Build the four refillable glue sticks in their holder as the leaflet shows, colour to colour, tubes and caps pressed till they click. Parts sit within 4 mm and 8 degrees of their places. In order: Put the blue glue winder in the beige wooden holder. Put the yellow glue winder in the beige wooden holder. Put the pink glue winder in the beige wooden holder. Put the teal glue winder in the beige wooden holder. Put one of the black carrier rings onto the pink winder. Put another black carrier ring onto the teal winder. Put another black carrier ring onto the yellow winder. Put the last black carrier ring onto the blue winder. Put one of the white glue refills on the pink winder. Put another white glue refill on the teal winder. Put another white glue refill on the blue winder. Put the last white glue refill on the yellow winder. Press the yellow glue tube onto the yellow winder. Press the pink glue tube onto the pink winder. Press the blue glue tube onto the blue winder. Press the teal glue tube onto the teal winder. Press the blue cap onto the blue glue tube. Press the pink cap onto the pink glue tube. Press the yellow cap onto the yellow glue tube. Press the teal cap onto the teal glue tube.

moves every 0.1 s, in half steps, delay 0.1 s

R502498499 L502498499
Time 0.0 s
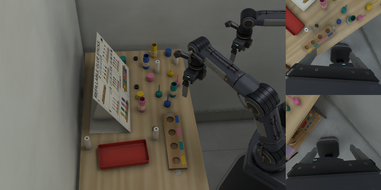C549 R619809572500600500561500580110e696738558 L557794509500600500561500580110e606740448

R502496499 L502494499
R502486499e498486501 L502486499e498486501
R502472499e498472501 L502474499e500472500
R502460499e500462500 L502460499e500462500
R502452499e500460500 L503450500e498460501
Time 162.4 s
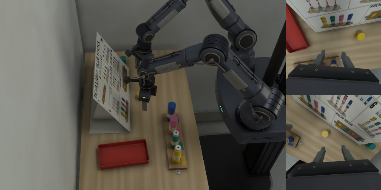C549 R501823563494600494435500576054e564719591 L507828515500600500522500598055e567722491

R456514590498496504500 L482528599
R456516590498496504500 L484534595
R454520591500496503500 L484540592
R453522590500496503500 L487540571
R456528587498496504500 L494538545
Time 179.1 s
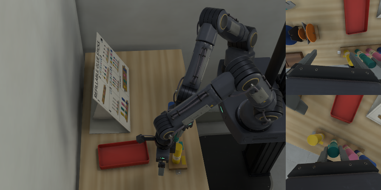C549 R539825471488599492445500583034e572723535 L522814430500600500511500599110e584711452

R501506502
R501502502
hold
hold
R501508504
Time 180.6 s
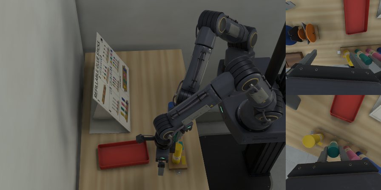C549 R539830471488599492445500583035e571726534 L522814431501600500511500599110e583712452

hold
hold
R503492503
R503468503
R502442506
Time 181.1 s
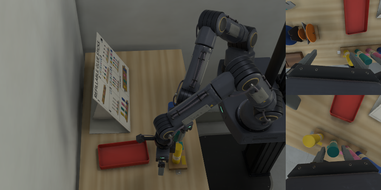C549 R539829471488599492445500583053e571725534 L522814431500600500511500599110e584711452

R501422520502500499500
R505420540503500495500
R508444572505500493500
R511478596506500492540
R510498607507500489540
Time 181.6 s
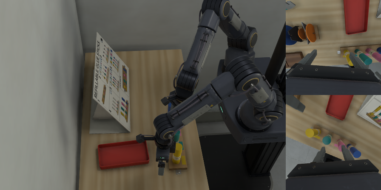C549 R540813483492600495445500583053e575716545 L522814431500600500511500599110e584711452

R510506602507500489540
R510508586506500492540
R508506564505500493540
R504502541502500496540
R504502526502500499540
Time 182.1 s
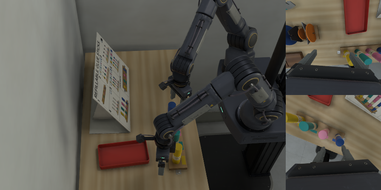C549 R542814505499600499445500583057e575710560 L522814431500600500511500599110e584711452

R503500513502500499540
R501498504502500499531
R501498502
hold
hold
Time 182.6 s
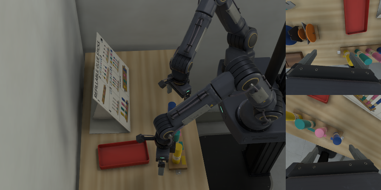C549 R542814507500600500445500583109e575710562 L522814431500600500511500599110e584711452

hold
hold
hold
hold
hold
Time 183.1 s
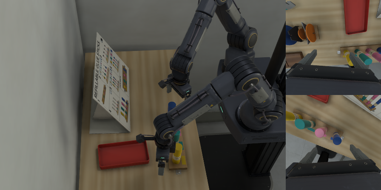C549 R542814507500600500445500583110e575710562 L522814431500600500511500599110e584711452

hold
hold
hold
hold
hold
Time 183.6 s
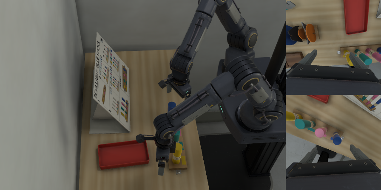C549 R542814507500600500445500583110e575710562 L522814431500600500511500599110e584711452

done
